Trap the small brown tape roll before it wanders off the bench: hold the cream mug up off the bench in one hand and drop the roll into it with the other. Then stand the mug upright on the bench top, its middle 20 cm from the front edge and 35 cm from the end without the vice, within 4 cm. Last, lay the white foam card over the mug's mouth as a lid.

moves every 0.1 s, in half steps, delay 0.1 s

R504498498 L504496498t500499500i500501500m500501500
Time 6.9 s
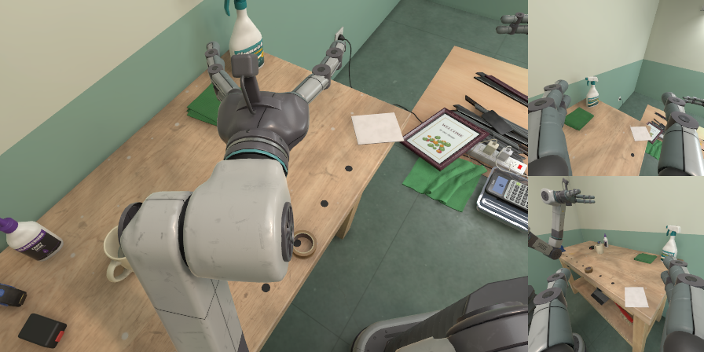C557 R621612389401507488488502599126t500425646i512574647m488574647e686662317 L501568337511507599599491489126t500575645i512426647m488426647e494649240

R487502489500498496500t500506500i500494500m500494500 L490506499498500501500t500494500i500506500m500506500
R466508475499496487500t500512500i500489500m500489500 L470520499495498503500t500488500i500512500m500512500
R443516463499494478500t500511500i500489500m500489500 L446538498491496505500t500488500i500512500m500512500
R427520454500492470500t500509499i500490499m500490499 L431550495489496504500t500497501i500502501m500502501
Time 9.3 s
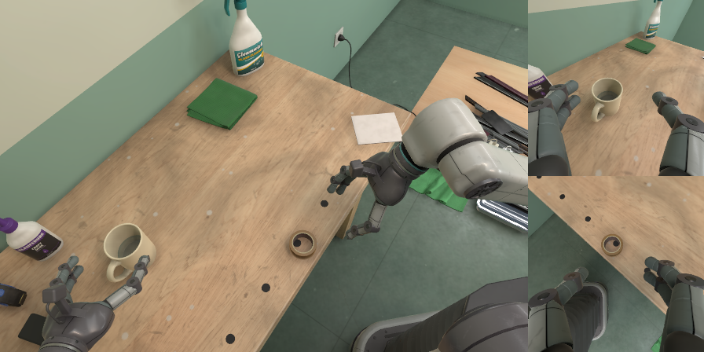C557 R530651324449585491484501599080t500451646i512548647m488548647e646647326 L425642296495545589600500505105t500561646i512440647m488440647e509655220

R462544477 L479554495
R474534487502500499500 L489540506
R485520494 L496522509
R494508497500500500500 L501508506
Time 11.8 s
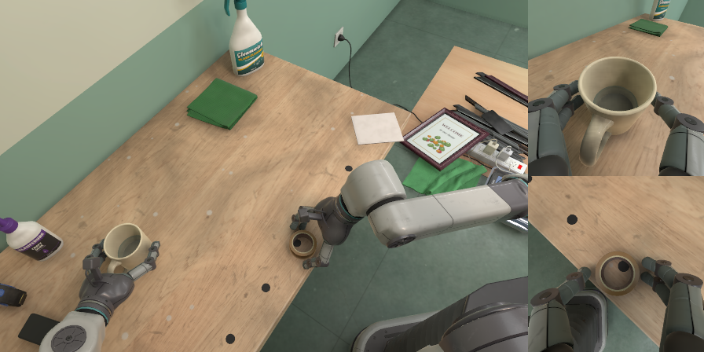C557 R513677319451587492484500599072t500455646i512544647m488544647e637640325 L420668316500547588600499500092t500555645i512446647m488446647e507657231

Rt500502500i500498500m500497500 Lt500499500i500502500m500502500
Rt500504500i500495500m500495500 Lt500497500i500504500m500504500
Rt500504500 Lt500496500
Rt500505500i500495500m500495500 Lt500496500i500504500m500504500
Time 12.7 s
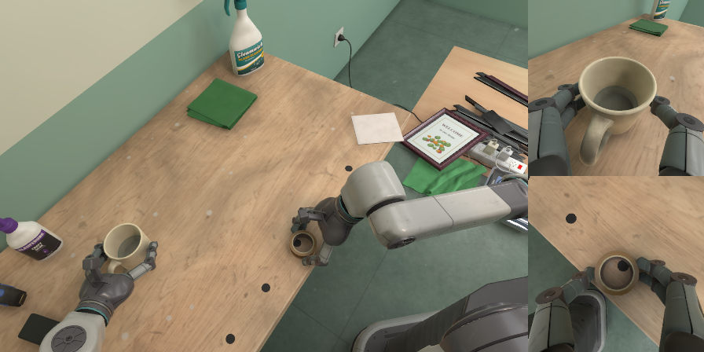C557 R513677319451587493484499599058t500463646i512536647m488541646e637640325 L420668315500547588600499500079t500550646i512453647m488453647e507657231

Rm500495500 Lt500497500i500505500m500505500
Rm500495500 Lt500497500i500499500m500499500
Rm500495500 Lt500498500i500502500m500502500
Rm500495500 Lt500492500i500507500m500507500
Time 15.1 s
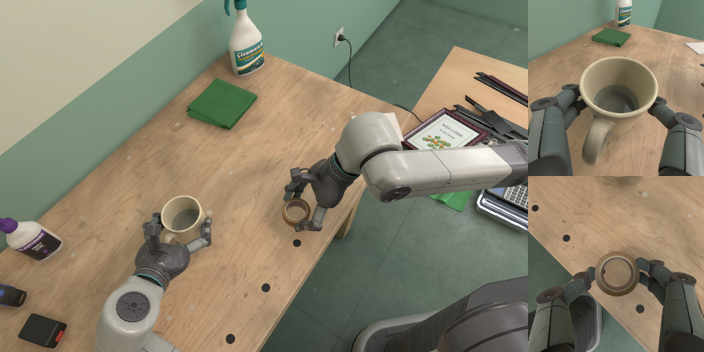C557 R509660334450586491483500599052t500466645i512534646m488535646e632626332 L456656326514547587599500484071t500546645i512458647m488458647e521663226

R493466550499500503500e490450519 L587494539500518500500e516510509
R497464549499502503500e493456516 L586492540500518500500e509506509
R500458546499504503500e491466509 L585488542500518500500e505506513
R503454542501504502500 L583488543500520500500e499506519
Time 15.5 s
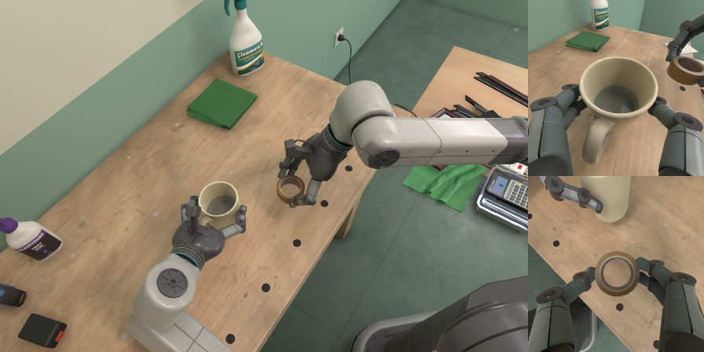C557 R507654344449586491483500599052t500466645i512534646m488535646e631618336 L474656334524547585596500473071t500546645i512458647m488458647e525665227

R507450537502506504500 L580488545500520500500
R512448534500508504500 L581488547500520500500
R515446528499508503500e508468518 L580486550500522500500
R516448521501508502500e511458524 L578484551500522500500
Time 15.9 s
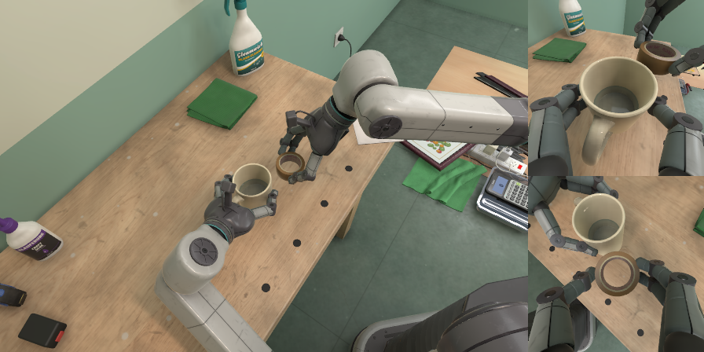C557 R507645352447585493487500599052t500466645i512534646m488535646e632615337 L488655343534547581592500461071t500546645i512458647m488458647e524666230

R516450516501508502500e512464521 L577484549502522499500
R517456514499508503500 L572484547502520499500
R516458512499508503500 L562484541500518500500
R516464512500508500500 L548486533501514502500i500510500m500515499e488500536
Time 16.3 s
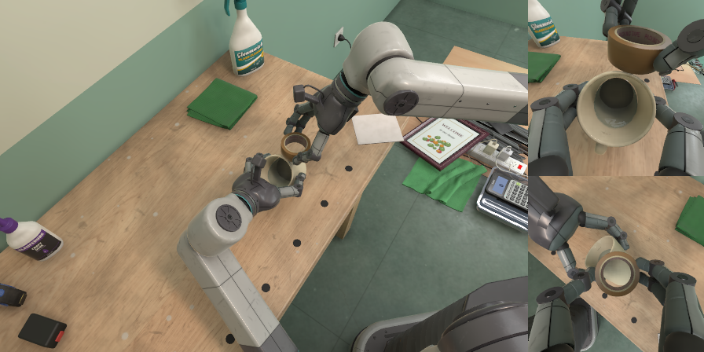C557 R511635356446584496493500600052t500466645i512534646m488536646e636608343 L506653355548547574584500446069t500545645i512460646m488457646e520666239

R515470510500506500500 L535490522501510502500e498502529
R514476508501506502500 L524492514500506500500e498502522
R513490507 L512494505
R509502504500502500500
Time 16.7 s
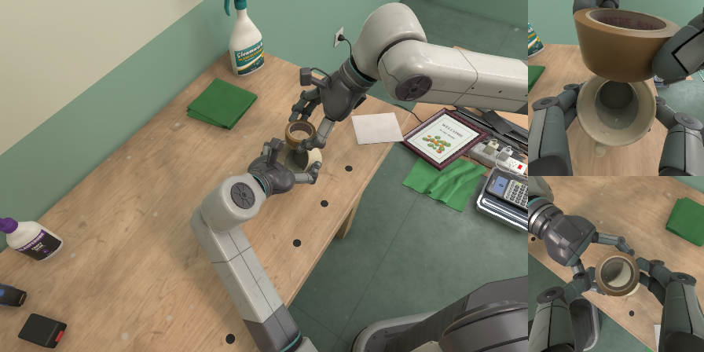C557 R513630359445584499498500600052t500466645i512534646m488536646e637607344 L512652359552547571581500441069t500545645i512460647m488457647e519667243

hold
R504500498
hold
hold
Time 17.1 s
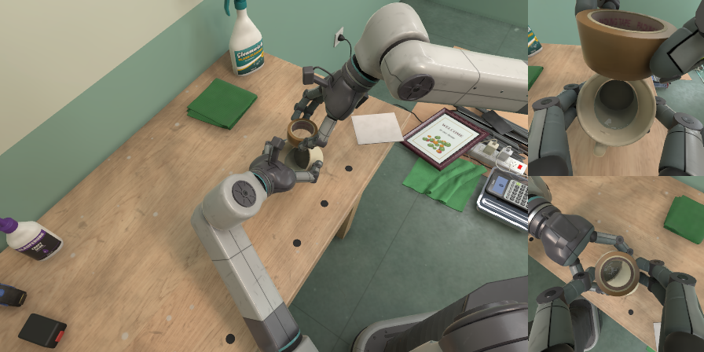C557 R514631360445584499498500600052t500466645i512534646m488536646e638608344 L512652359552547571581500441069t500545645i512460647m488457647e519667243

hold
hold
hold
hold
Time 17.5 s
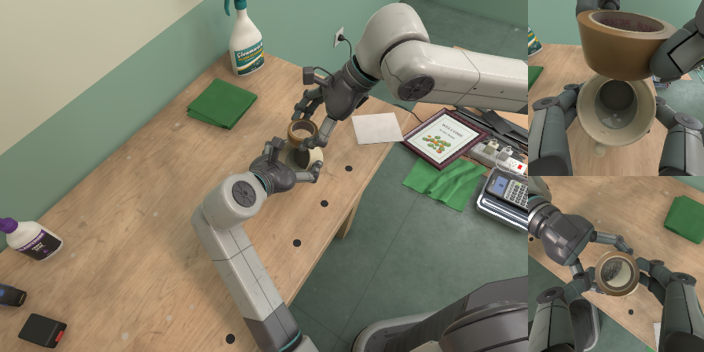C557 R514631360445584499498500600052t500466645i512534646m488536646e638608344 L512652359552547571581500441069t500545645i512460647m488457647e519667243

hold
hold
hold
hold
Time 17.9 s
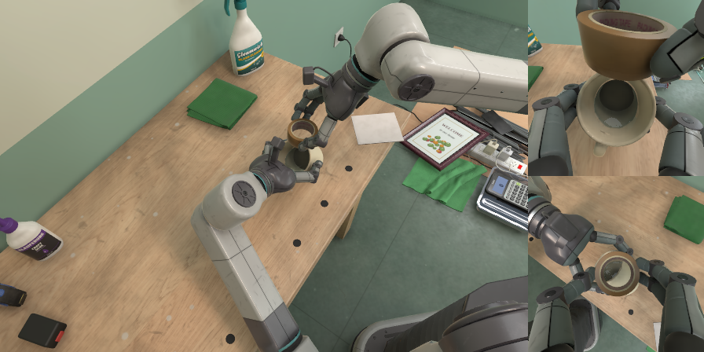C557 R514631360445584499498500600052t500466645i512534646m488536646e638608344 L512652359552547571581500441069t500545645i512460647m488457647e519667243

hold
hold
hold
hold
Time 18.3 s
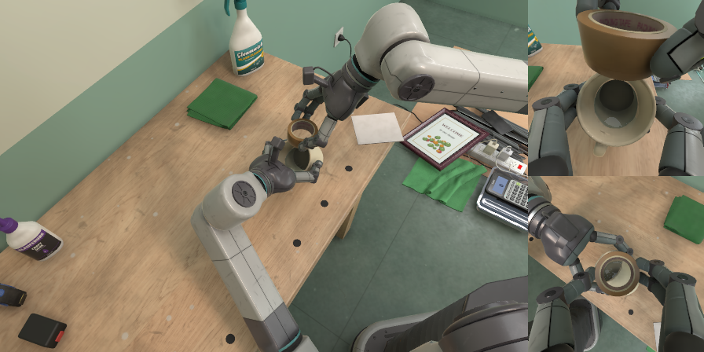C557 R514631360445584499498500600052t500466645i512534646m488536646e638608344 L512652359552547571581500441069t500545645i512460647m488457647e519667243

hold
hold
hold
hold
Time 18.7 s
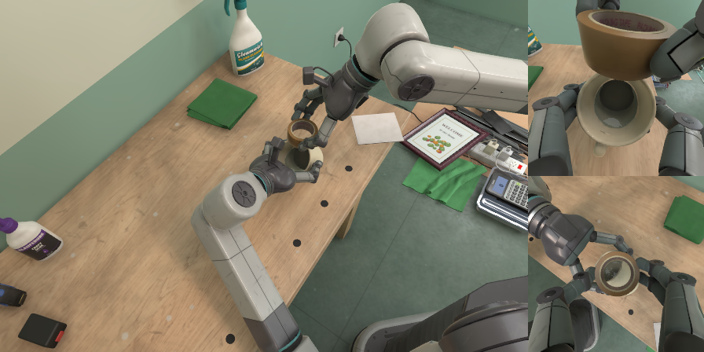C557 R514631360445584499498500600052t500466645i512534646m488536646e638608344 L512652359552547571581500441069t500545645i512460647m488457647e519667243

hold
hold
hold
hold
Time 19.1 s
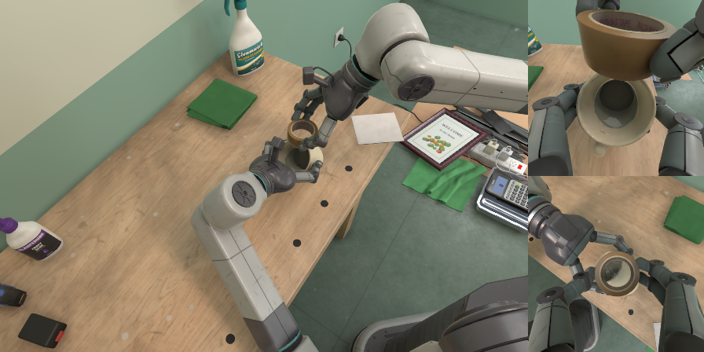C557 R514631360445584499498500600052t500466645i512534646m488536646e638608344 L512652359552547571581500441069t500545645i512460647m488457647e519667243

hold
hold
L492496490496498505500
L481498483488498511500
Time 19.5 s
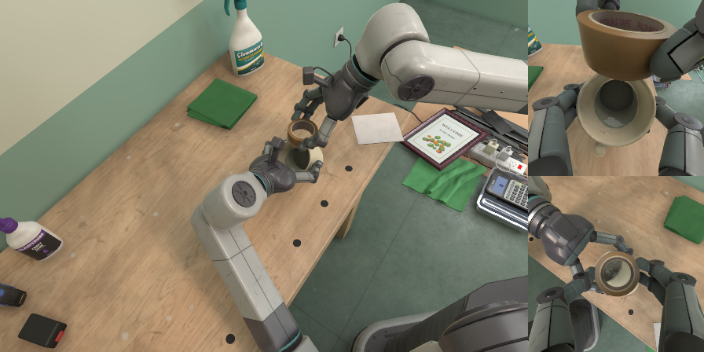C557 R514631360445584499498500600052t500466645i512534646m488536646e638608344 L512652359552547571581500441069t500545645i512460647m488457647e519667243

L470500478481496515500
L466502475477494517500
L466504475476494518500
L466504475475494521500
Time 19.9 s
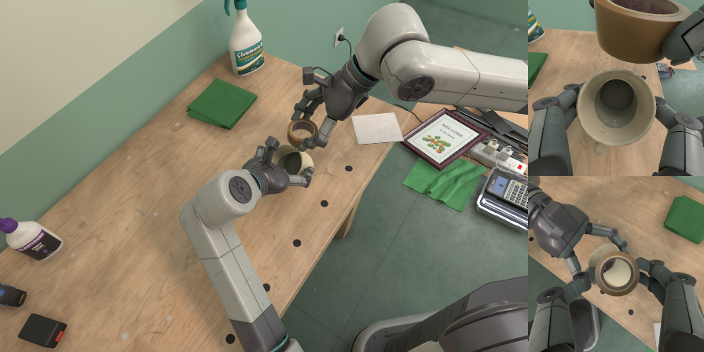C557 R514631359445584499498500600052t500466645i512534646m488536646e638608344 L505653355544562565583500444069t500545645i512460647m488457647e510661240

L467504477473494522500e454470503
L470504478472494520500e455468506
L473502480473494517500e455466509
L474504482473496517500
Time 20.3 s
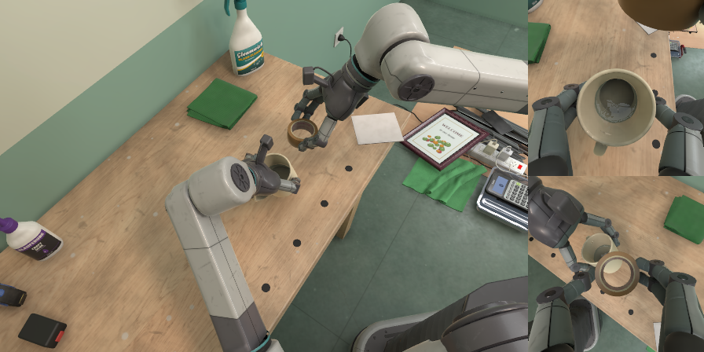C557 R514631360445584499498500600052t500466645i512534646m488536646e638607344 L498656350532578553585502447069t500545645i512460647m488457647e501655240

L477508483473496517500
L478514485473496517500
L483524486476496515500
L487532489481496511500
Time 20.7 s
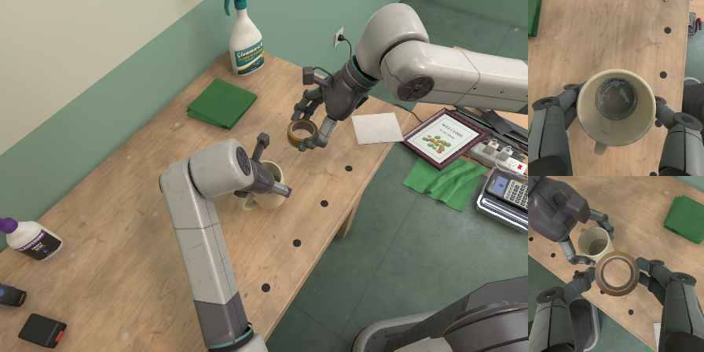C557 R514631360445584499498500600052t500466645i512534646m488536646e638608344 L493660347520590538586502449069t500545645i512460647m488457647e493648242

L493532492488498507500e496498505
L500526496
L504514498
hold
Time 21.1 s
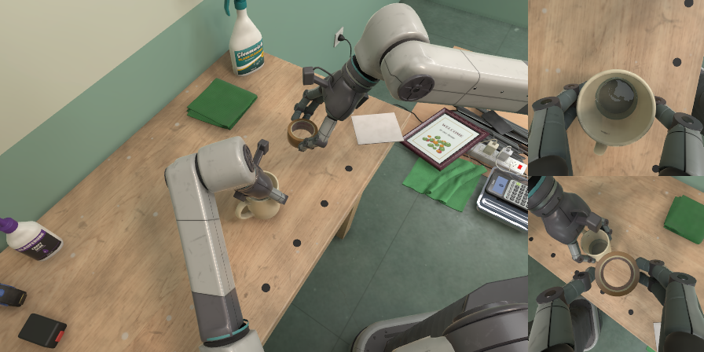C557 R514631360445584499498500600052t500466645i512534646m488536646e638608344 L491666346516593532587502450069t500545645i512460647m488457647e493648242

L501496497
hold
hold
L502498499t500488499i500508499m500511499
